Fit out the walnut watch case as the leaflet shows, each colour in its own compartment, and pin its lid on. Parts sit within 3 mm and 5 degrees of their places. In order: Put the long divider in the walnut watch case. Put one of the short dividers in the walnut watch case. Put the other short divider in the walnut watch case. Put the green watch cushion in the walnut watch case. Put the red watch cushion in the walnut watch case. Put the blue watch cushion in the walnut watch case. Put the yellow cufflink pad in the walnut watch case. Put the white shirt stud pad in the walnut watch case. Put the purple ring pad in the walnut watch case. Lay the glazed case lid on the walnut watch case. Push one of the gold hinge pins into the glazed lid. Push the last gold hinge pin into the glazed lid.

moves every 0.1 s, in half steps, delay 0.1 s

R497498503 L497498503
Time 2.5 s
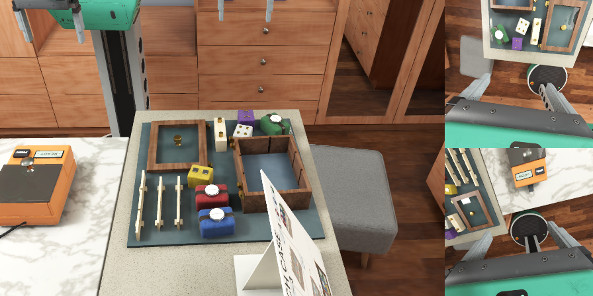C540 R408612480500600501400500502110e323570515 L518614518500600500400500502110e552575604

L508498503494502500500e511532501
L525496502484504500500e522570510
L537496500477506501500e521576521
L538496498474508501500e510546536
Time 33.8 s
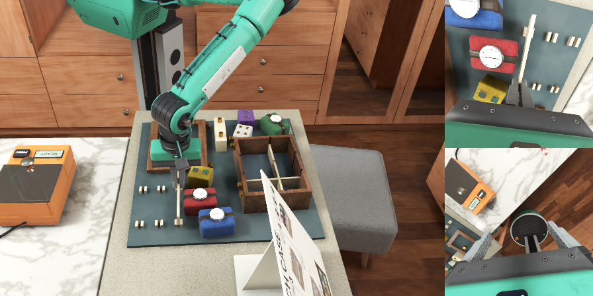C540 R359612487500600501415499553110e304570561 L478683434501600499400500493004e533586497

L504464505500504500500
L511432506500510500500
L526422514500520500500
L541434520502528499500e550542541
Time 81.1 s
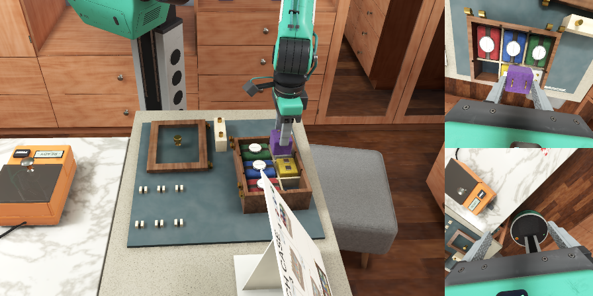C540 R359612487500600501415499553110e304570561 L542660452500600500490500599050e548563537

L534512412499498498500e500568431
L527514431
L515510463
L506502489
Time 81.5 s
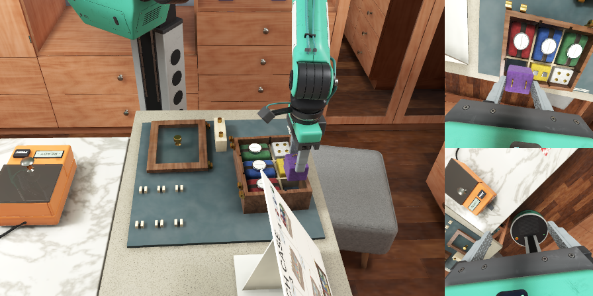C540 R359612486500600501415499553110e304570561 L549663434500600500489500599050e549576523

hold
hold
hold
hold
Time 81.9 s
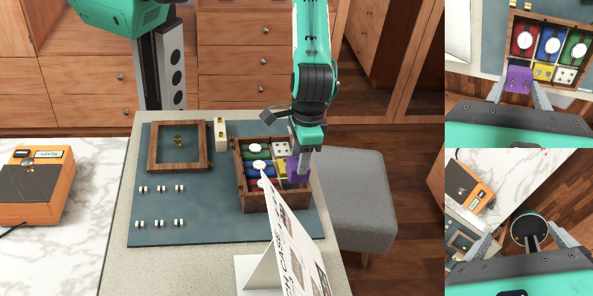C540 R358612487500600501415499553110e304570561 L549663434500600499489501599050e549578522

hold
hold
L498496504
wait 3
L496504501
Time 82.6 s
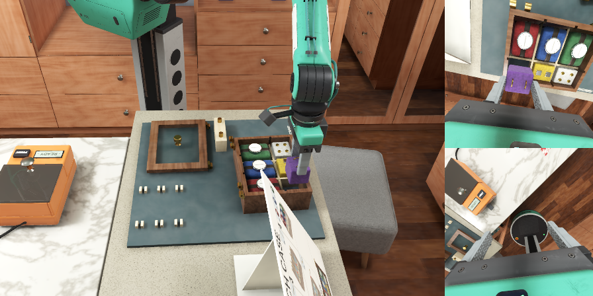C540 R359612487500600501415499553110e304570561 L549663434501600499489501599050e549578522

L491514502499498498500
L494528502
L497536503
L500538503
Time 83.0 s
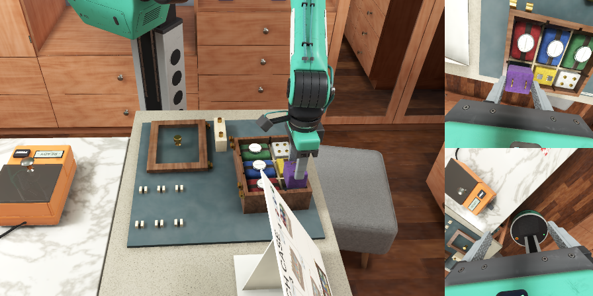C540 R358612487500600501415499553110e304570561 L548667433501600499488501599050e549579521

L498534504
L500526506
L498520504
hold
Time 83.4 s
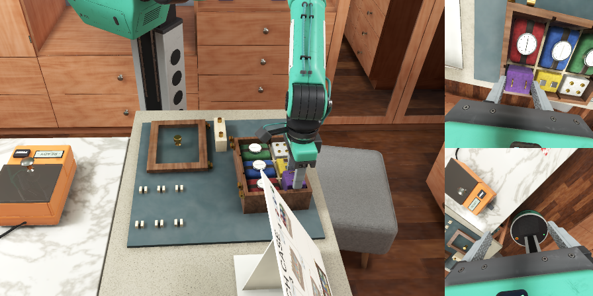C540 R359612487500600501415499553110e304570561 L548674433501600499488501599050e549583520

L500500503
hold
L500498503
L500498503500500500514
hold
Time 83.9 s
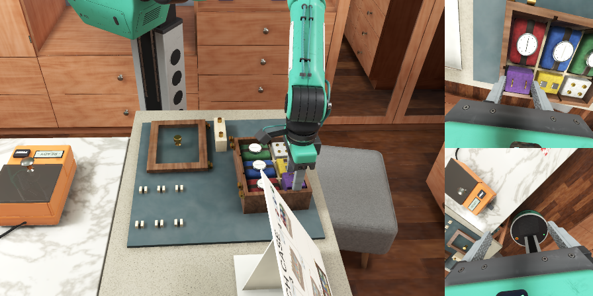C540 R358612487500600501415499553110e304570561 L548675433501600499488501599051e549584519

hold
hold
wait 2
L500494503
L495490507500500500497
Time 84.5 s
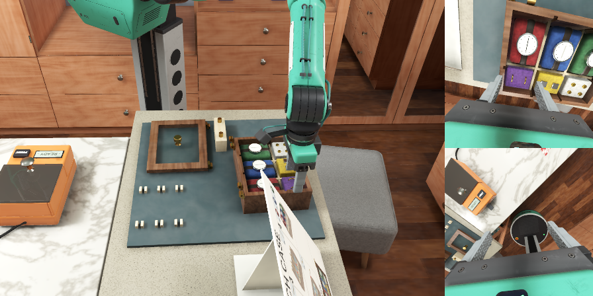C540 R359612487500600501415499553110e304570561 L548675433501600499488501599064e549584519

L467482523
L435478544500502500500e493456517
L414480557e490450519
L407486561500502500496e492458518
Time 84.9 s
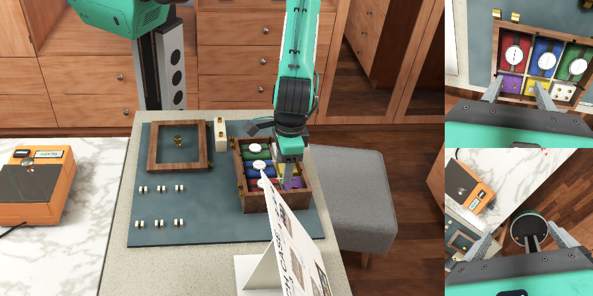C540 R359612487500600501415499553110e304570561 L539673439501600499489501599061e549578522

L405492562e492464515
L408494562500502503497e491468511
L408496562e490474506
L405496562500502503497e489478502
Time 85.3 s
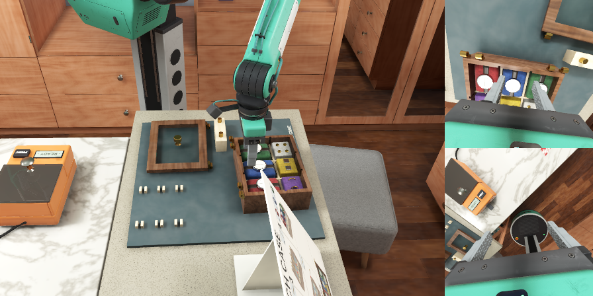C540 R359612487500600501415499553110e304570561 L520671451501600499490501599054e546569526

L404496563
L404498563
L407498561
L408500562501502502495
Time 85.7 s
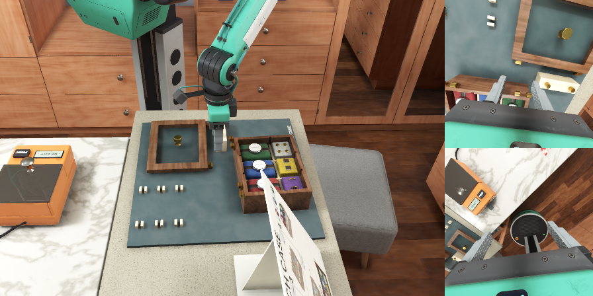C540 R358612487500600501415499553110e304570561 L500672463500600498490502600051e544564526

L408502562e488504474
L408504562
L421508553
L436514543
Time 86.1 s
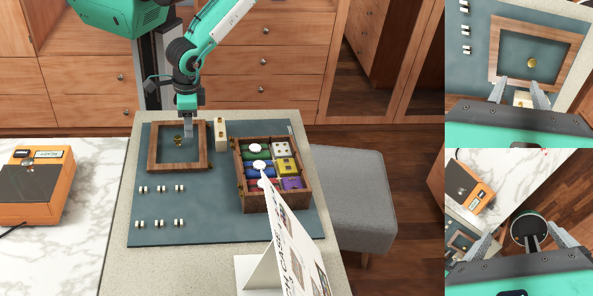C540 R358612487500600501415499553110e304570561 L481673475500600499491501600046e541564522

L463510525
L488502511498502501497
L498498504498502501497
hold
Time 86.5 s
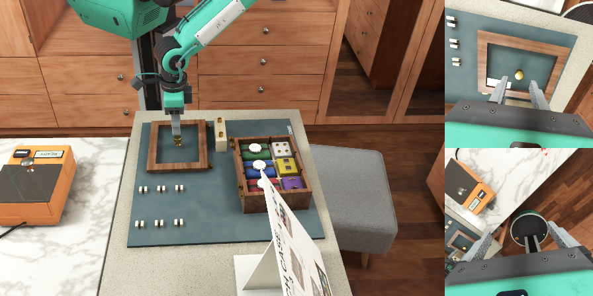C540 R359612487500600501415499553110e304570561 L474675479500600499492501600043e541568517

hold
hold
L501520502502498499500
L501544504
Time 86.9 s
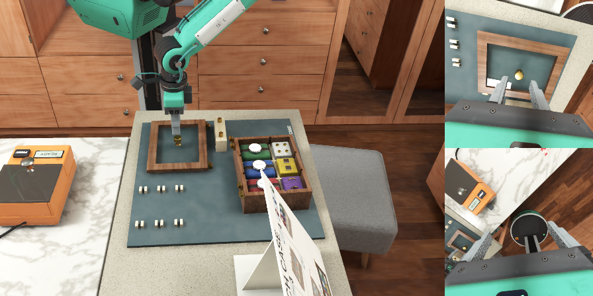C540 R358612487500600501415499553110e304570561 L474675479500600499492501600043e541568517

L501554504
L500546503499500498500e500540473
L500528503
L498510504
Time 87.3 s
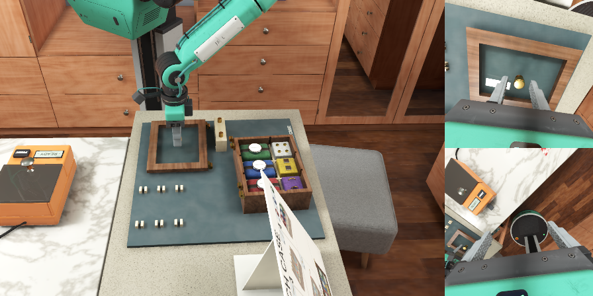C540 R359612487500600501415499553110e304570561 L474686479501600499492501600043e541575512

hold
hold
L501498502500500500460
L501498502500500500460
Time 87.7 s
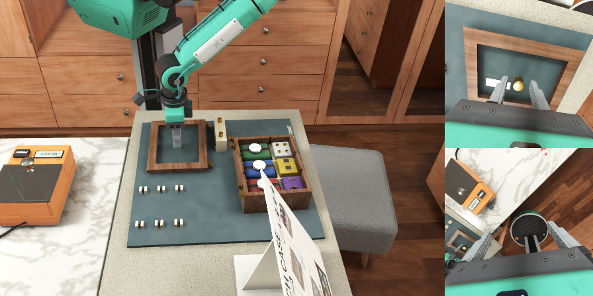C540 R358612487500600501415499553110e304570561 L474686479501600499492501600041e541577511

L500498503500500500470
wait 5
L500496503
hold
hold
L500460503
L501424502
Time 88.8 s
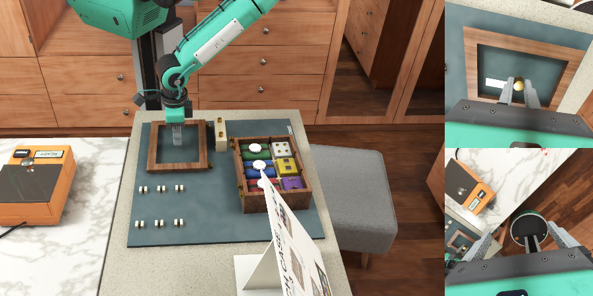C540 R359612487500600501415499553110e304570561 L474687479501600499492501600021e541577511

L507400499500490500500
L516402497500476500500
L529424488500458500500
L538450483502446499500
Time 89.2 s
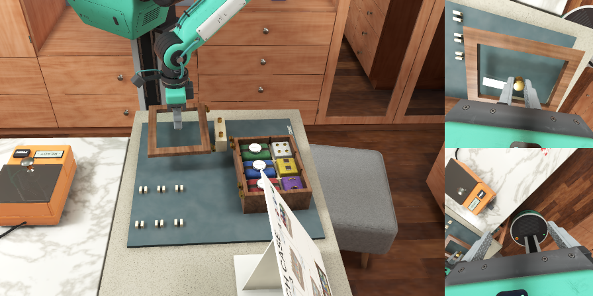C540 R358612487500600501415499553110e304570561 L476669479501600499484501599021e540563521

L542470481502440499500e493468525
L544476480500438500500e489470521
L542480481499438498500
L541484483499440498500
